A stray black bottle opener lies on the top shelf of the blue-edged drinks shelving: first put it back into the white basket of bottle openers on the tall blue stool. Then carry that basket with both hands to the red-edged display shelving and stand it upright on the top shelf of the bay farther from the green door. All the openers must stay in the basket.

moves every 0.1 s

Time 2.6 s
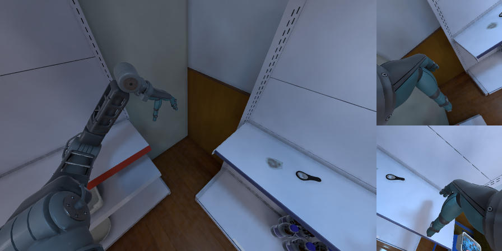C545 R657596234500600499575500567096t515488623i521606624m504606625r487607622e599594151 L474598361500600500426500433096t515512623i521394624m504394625r487393622e396611317 E548545

hold
E492500
E472500
E443500
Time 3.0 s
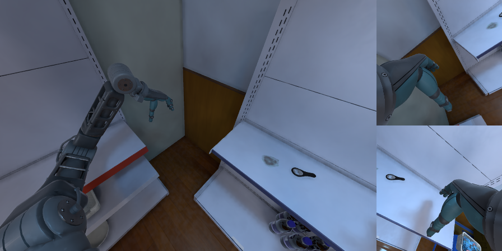C545 R656596243500600499570500571096t515488623i521606624m504606625r487607622e603594157 L466598359500600500430500429096t515512623i521394624m504394625r487393622e391611311 E545545

E411500
E382501
E359501
E344501
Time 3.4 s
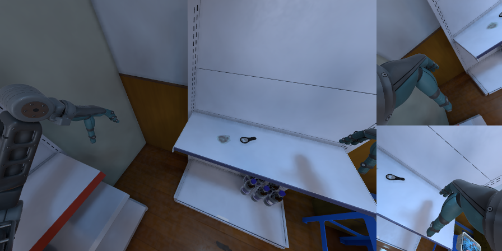C546 R630595316500600500528500596096t515488623i521606624m504606625r487607622e624594215 L408598327500600500472500404096t515512623i521394624m504394625r487393622e365611249 E516546

E340501
E345501
E360501
E384500
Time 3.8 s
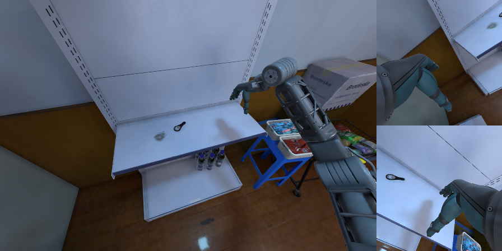C546 R551595376501600500464500593096t515488623i521606624m504606625r487607622e607593293 L367598251500600500536500407096t515512623i521394624m504394625r487393622e380611163 E479546

E415500
E449500
hold
hold
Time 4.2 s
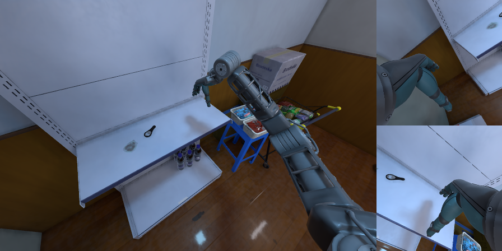C546 R516595384501600500444500583096t515488623i521606624m504606625r487607622e589593315 L365598220500600500556500417096t515512623i521394624m504394625r487393622e398611137 E466546

hold
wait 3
E502500
E515501
E539503
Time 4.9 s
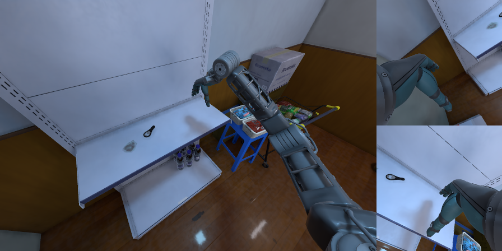C546 R517595384501600500445500583096t515488623i521606624m504606625r487607622e590593315 L365598221500600500556500417096t515512623i521394624m504394625r487393622e397611138 E466546

E571506
E603508
E630510
E649511
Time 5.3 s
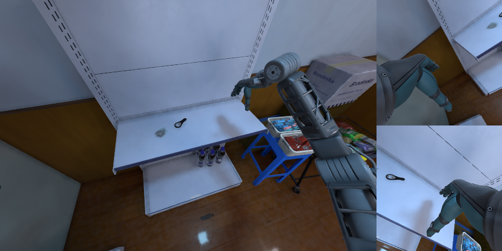C548 R572595368501600500479500598096t515488623i521606624m504606625r487607622e615593276 L372597271500600500522500402096t515512623i521394624m504394625r487393622e372610182 E488547

E658512
E657512
E645512
E625510
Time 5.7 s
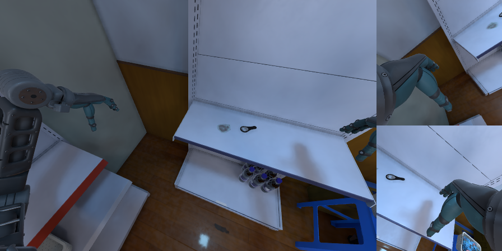C550 R643594294500600500543500590096t515488623i521606624m504606625r487607622e620592196 L425596341500600500457500410096t515512623i521394624m504394625r487393622e370609271 E526550

E596508
E562505
hold
hold
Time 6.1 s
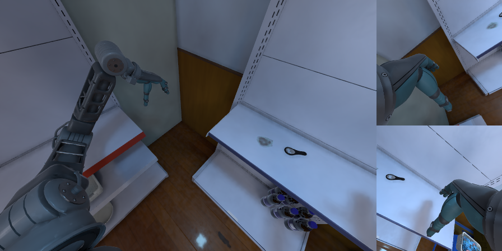C552 R656593246500600499570500572096t515488623i521606624m504606625r487607622e604591159 L465596359500600500430500428096t515512623i521394624m504394625r487393622e391608311 E544552

hold
hold
hold
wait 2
B500496498
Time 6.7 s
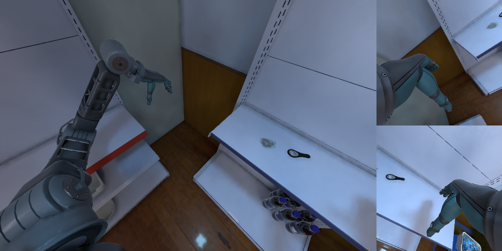C552 R656593241500600499572500570096t515488623i521606624m504606625r487607622e602591157 L469595360500600500429500430096t515512623i521394624m504394625r487393622e393608313 E546552

B500488492
B500477484
B500466476
B501456470
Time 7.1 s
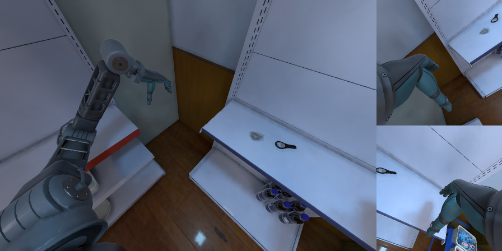C552 R656593241500600499572500570096t515488623i521606624m504606625r487607622e601591160 L469595360500600500429500430096t515512623i521394624m504394625r487393622e390608314 E546552

B503448465
B504441460
B505436456
B508433454
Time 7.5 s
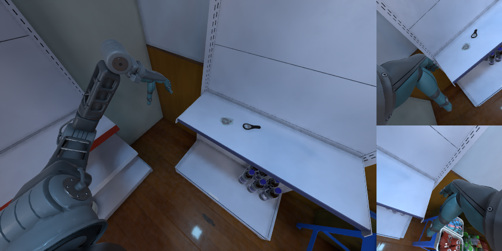C552 R656593241500600499572500570096t515488623i521606624m504606625r487607622e600591161 L469595360500600500429500430096t515512623i521394624m504394625r487393622e388608314 E546552

B511432454
B513434454
B515438456
B515443459
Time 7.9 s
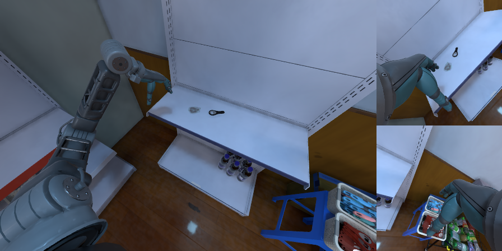C552 R656593241500600500572500570096t515488623i521606624m504606625r487607622e601591157 L469596360500600500429500430096t515512623i521394624m504394625r487393622e393608314 E546552

B515449464
B514458470
B512467476
B509477483
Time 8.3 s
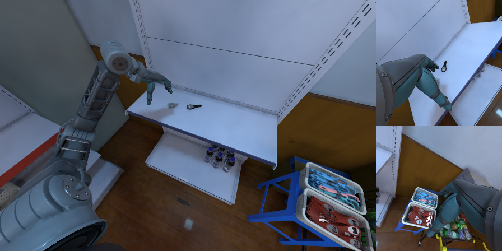C552 R656593241500600500572500570096t515488623i521606624m504606625r487607622e600591158 L469596360500600500429500430096t515512623i521394624m504394625r487393622e390608314 E546552

B505487490
hold
hold
hold
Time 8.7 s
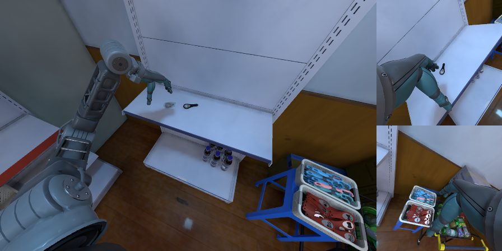C552 R656593241500600500572500570096t515488623i521606624m504606625r487607622e602591157 L468595360500600500429500430096t515512623i521394624m504394625r487393622e393608313 E546552

hold
hold
hold
hold
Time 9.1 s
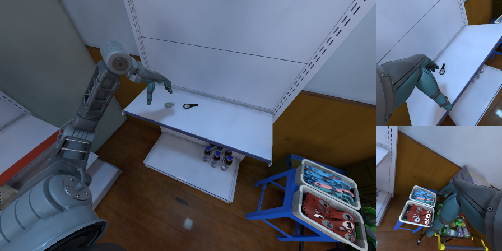C552 R656593241500600499572500570096t515488623i521606624m504606625r487607622e602591157 L469595360500600500429500430096t515512623i521394624m504394625r487393622e393608313 E546552

hold
Li499500500m500505500r500501500
Li497500500m500529496r500518501
Li496500500m501553477r501547490
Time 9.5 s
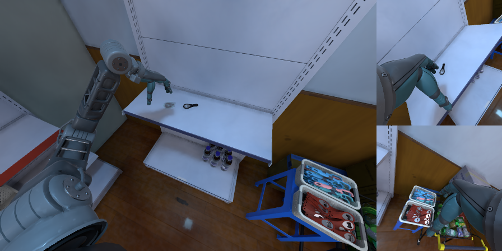C552 R656593241500600499572500570096t515488623i521606624m504606625r487607622e602591157 L469596360500600500429500430093t515512623i519394624m504412624r487404623e393608313 E546552

Li495500500m502553460r502563461
Lm502532455r502545449
Lr502519456
Lm500501489r501502479
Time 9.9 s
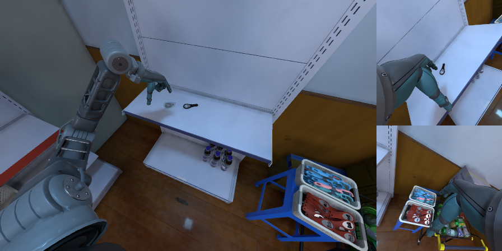C552 R656593241500600499572500570096t515488623i521606624m504606625r487607622e602591157 L469595360500600500429500430072t515512623i515395624m506456576r490460570e393608313 E546552

Lm500501496
hold
hold
hold
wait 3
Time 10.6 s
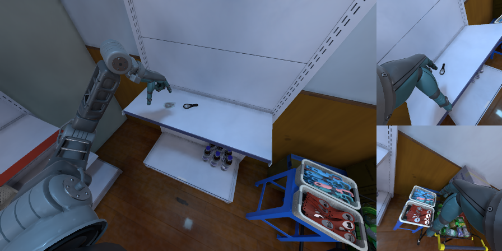C552 R656593241500600499572500570096t515488623i521606624m504606625r487607622e602591157 L469595360500600500429500430071t515512623i515395624m506457574r490460566e393608313 E546552

L504504505500497500500t500489501i500516500
L509509511500494500500t500488501i500517498
L515516519500489500500t500487501i500515495
L521521525501485500500t500490496i501514483
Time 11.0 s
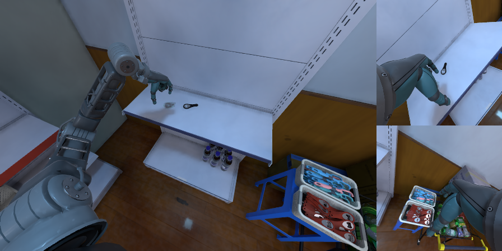C552 R656593241500600499572500570096t515488623i521606624m504606625r487607622e602591157 L472599365500600500435500424051t515500624i515412622m506457574r490460566e393607315 E546552

L524524530501483500500t500489490i501511486
L526526532501482499500t501487483i500503492e518495513
L526527533501482499500t501490485i500501497e527505513
L527527532501482499500t500494499i501505497r500500499
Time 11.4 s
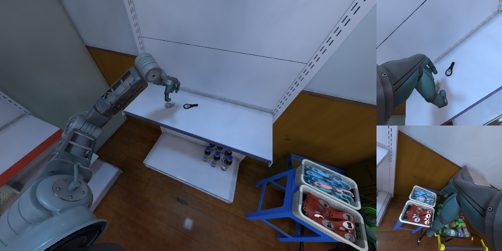C552 R656593241500600499572500570096t515488623i521606624m504606625r487607622e602591157 L482610378500600500456500410031t517485609i516421609m506457574r490460566e400605320 E546552

L527527532501482499500t499501501i500502498
L528527532501481500500t499496498i500503499
L528527532501481500500t500488493i501508498m500500498r500500498
L528527532501482500500t499501500i500501500m500499500r500500501
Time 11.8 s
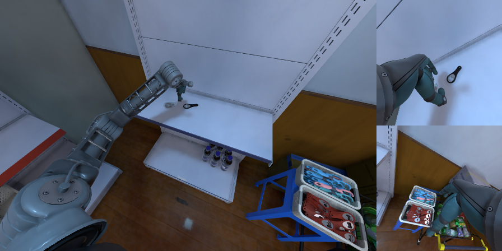C552 R656593241500600499572500570096t515488623i521606624m504606625r487607622e602591157 L492620390500600501479501402026t516482609i516425607m506457574r490460566e417610324 E546552

L527528532501482500500t500503499i499496501r500500501
L526528531501481500500
L524531528501481499500m500500501
L521534523501483500500
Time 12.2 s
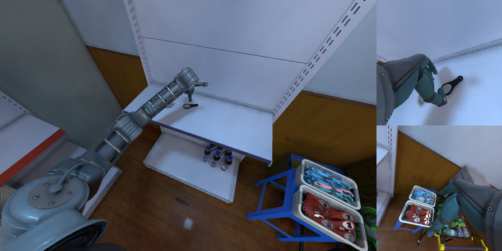C552 R656593241500600499572500570096t515488623i521606624m504606625r487607622e602591157 L504634405500600501509501400027t516482607i516423607m506456574r490460566e437612325 E546552

L515539517501489500500
L510540512
L505534506
L502523502
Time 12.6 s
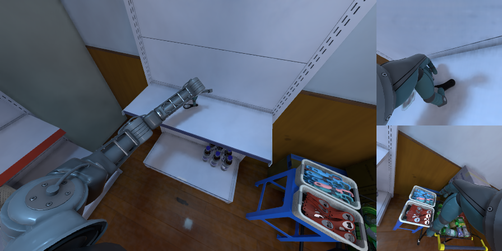C552 R656593241500600499572500570096t515488623i521606624m504606625r487607622e602591157 L509648410499600501518502402028t516483607i516423607m506456574r490460566e446613324 E546552

L501512500
hold
hold
hold
hold
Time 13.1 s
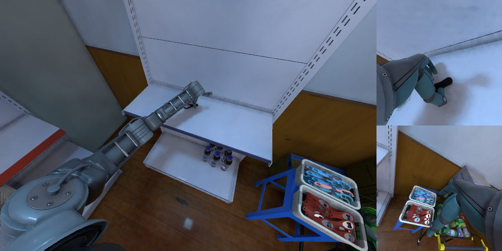C552 R656593241500600499572500570096t515488623i521606624m504606625r487607622e602591157 L509652410500600502518502402028t516483607i516423607m506456574r490460566e446614323 E546552

hold
L500501500
L500502500500501500500
L500503499
L500504499500502500500
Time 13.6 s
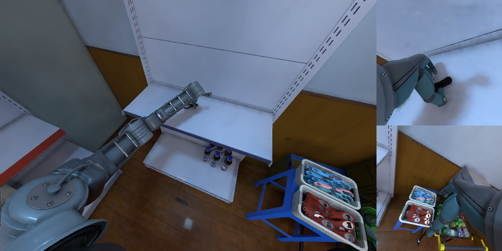C552 R656593241500600499572500570096t515488623i521606624m504606625r487607622e602591157 L509653410500600502517502401028t516483607i516423607m506456574r490460566e446615323 E546552

L500504499
L499504500500501500500
L500504500500501500500
L500505500
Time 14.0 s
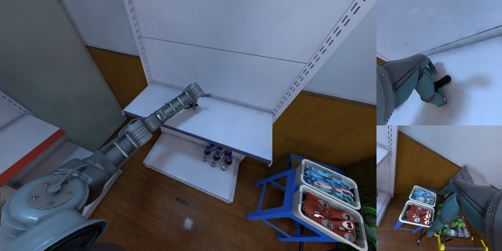C552 R656593241500600499572500570096t515488623i521606624m504606625r487607622e602591157 L509655410500600502515502401028t516483607i516423607m506456574r490460566e445615323 E546552

L500505499
L500505500
L500505500
L500505500
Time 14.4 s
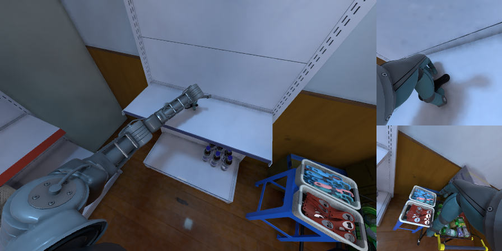C552 R656593241500600499572500570096t515488623i521606624m504606625r487607622e602591157 L509657410500600502515502401028t515483606i516423607m506456574r490460566e445616322 E546552

L500500500
hold
Lt501501500
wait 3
Lt501495500i501505500
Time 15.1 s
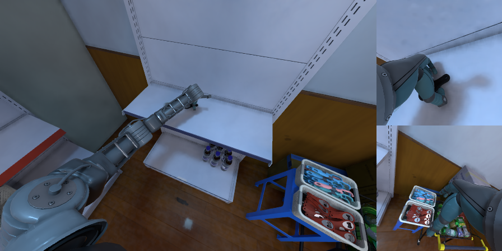C552 R656593241500600499572500570096t515488623i521606624m504606625r487607622e602591157 L509657410500600502515502401028t516483606i516423607m506456574r490460566e445616322 E546552

hold
hold
Lt500498500i500505500
Lt500498500i500505500
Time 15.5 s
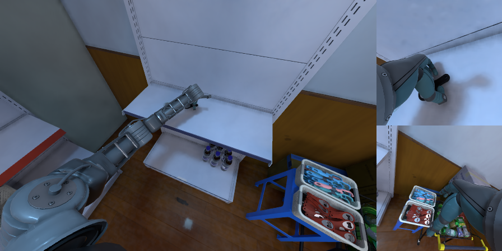C552 R656593241500600499572500570096t515488623i521606624m504606625r487607622e602591157 L509657410500600502515502401020t517478606i517429607m506456574r490460566e445616322 E546552

hold
Lt499504500i500505500
Li500505500
Li501505500
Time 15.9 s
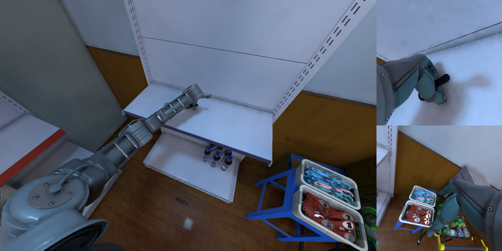C552 R656593241500600499572500570096t515488623i521606624m504606625r487607622e602591157 L509657410500600502515502401019t516480606i517435608m506456574r490460566e445616322 E546552

Li501505500
Li500505500
Li500505500
Li500505500
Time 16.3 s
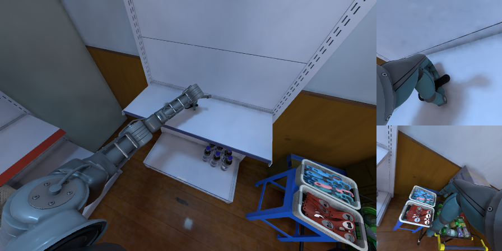C552 R656593241500600499572500570096t515488623i521606624m504606625r487607622e602591157 L509657410500600502515502401018t516481606i518440608m506456574r490460566e445616322 E546552

Li500505500
Li500505500
Li501505500
Lt500499500i500501500
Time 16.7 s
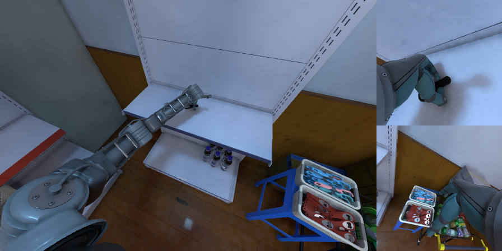C552 R656593241500600499572500570096t515488623i521606624m504606625r487607622e602591157 L509657410500600502515502401015t516481607i519446608m506456574r490460566e445616322 E546552

Lt501494499i501504497m500500498r500500499
Lt501489498i501507495m500500497r500500497
Lt501488497i502510493m500500497
L499500500i503512492m500500497r500500497
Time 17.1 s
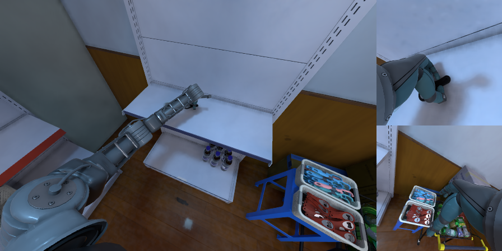C552 R656593241500600499572500570096t515488623i521606624m504606625r487607622e602591157 L509656410500600502515502401011t517476608i518443609m506456572r490460564e445616322 E546552

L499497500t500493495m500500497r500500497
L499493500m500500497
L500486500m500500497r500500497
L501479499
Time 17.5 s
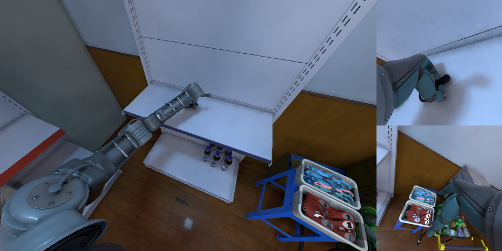C552 R656593241500600499572500570096t515488623i521606624m504606625r487607622e602591157 L509653410500600502515502401011t518475608i518442610m506456568r490460561e445615323 E546552

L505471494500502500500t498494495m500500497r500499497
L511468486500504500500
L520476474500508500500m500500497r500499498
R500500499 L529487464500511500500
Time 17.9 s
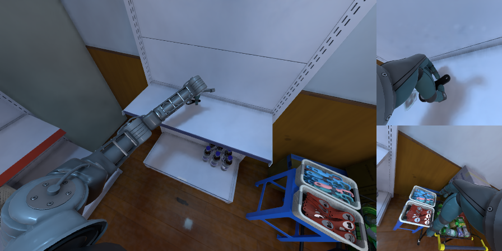C552 R656593241500600500572500570096t515488623i521606624m504606625r487607622e602591157 L514642404500600502509502400011t518475608i518442610m506456565r490459558e445614323 E546552

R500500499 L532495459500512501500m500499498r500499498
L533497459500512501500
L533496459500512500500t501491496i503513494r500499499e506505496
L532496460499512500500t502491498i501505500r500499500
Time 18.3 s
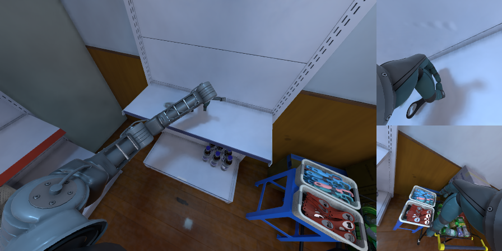C552 R656593241500600499572500570096t515488623i521606624m504606625r487607622e602591157 L527639386500600503491503400000t516469604i521456602m506455563r490458556e447618321 E546552

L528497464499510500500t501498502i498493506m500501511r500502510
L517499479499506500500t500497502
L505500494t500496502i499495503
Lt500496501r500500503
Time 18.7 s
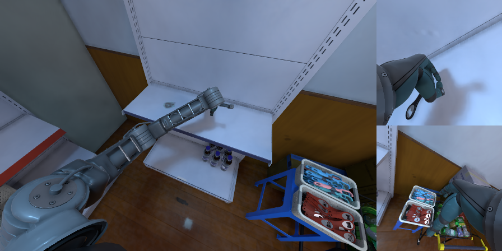C552 R656593241500600499572500570096t515488623i521606624m504606625r487607622e602591157 L535639377500600502482502402000t517465606i519449607m507457573r490460565e449619320 E546552

Lt501500500i499493500
L496500501500498500500t500513500i498481500
L490500503500495500500t499518501i497476500
L481500507500490500500t498516501
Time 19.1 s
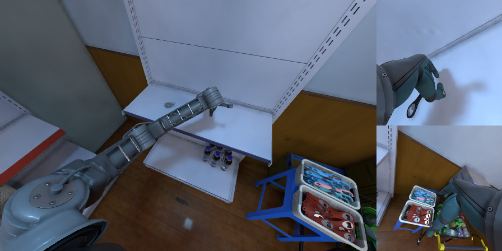C552 R656593241500600499572500570096t515488623i521606624m504606625r487607622e602591157 L533639377500600502485502401014t517473607i517433608m506456574r490460566e448619320 E546552

L474500510500486500500t498510501
L469500511500484500500t498504499
L467500512500483500500t500502499
L466500513500483500500
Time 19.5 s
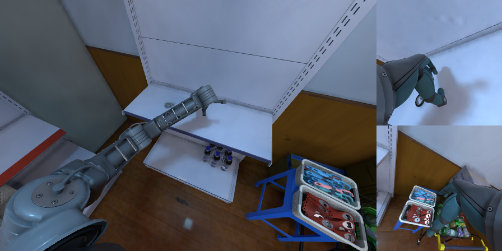C552 R656593241500600499572500570096t515488623i521606624m504606625r487607622e602591157 L521639382500600502507502400027t515483607i516424608m506456574r490460566e443620320 E546552

L466500513500482500500
L468502512500482500500
L470505511500482500500
L477515509500487501500
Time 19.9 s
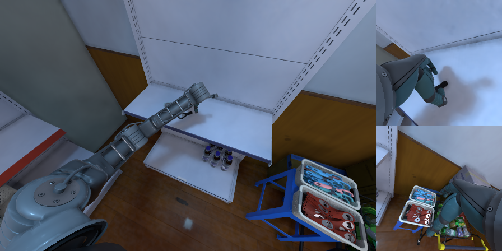C552 R656593241500600499572500570096t515488623i521606624m504606625r487607622e602591157 L509639386500600502530502405028t516483607i516424608m506456574r490460566e439620320 E546552

L484526506500493501500
R500500499 L492527503500497500500e492506496
L497522501e494504497
L500512501
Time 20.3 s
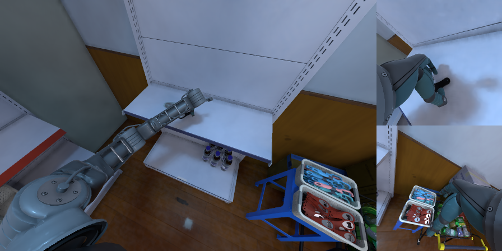C552 R656593241500600499572500570096t515488623i521606624m504606625r487607622e602591156 L503650389499600502539502408028t516483607i516424608m506456574r490460566e437623318 E546552

L500505500
hold
hold
hold
L499501500
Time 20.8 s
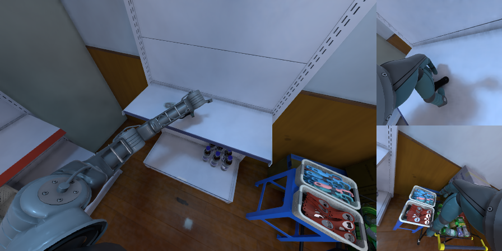C552 R656593241500600499572500570096t515488623i521606624m504606625r487607622e602591156 L502651389499600502539502408028t516483607i516424608m506456574r490460566e436623318 E546552

L497503500
L496504501
L496504501500501500500
L496504501
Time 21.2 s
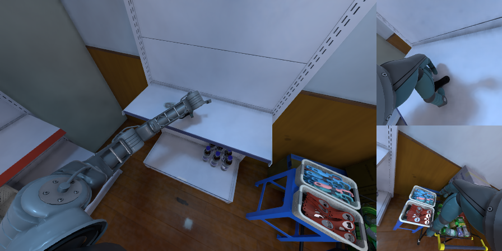C552 R656593241500600499572500570096t515488623i521606624m504606625r487607622e602591156 L501652389499600502539502408028t516483607i516424608m506456574r490460566e435624318 E546552

L496504500
L498505500
L499505500
L500505500
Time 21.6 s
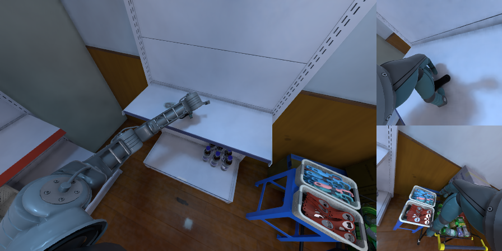C552 R656593241500600499572500570096t515488623i521606624m504606625r487607622e602591156 L500654389499600502538502408028t516483607i516424608m506456574r490460566e434624317 E546552

L500505500
L501505500
L501505500
L500506500
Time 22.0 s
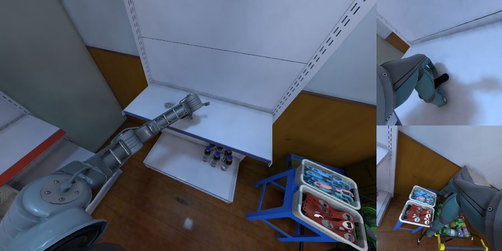C552 R656593241500600499572500570096t515488623i521606624m504606625r487607622e602591156 L500656389499600502538502408028t516483607i516424608m506456574r490460566e434625317 E546552

L499506500
L500500500
hold
hold
